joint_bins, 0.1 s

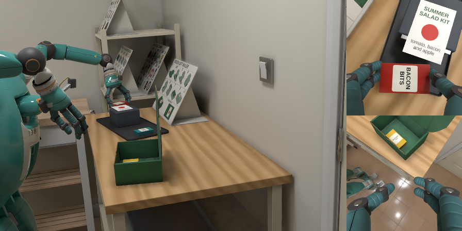R joints 80 118 -64 118 -55 66 -122, 374 -385 219, 29 32 -90, 76 -65 2, 36, tips 0 -27 146, 12 26 147, -12 26 147. L joints 57 104 -68 79 -48 64 -160, 417 568 81, 25 -29 -92, -77 -64 0, 83, tips 0 52 146, 12 -48 146, -12 -48 147. Torso joints 478. Base. Camera 625 -1536 539, 3 97 -25, 100 -5 -6

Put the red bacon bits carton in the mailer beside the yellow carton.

128 128 128 128 128 128 128 72 128 128 128 128 128 128 128 128 128 133 132 133 131 125 136 135 138 128 128 128 128 128 128 128 128 128 128 128 128 128
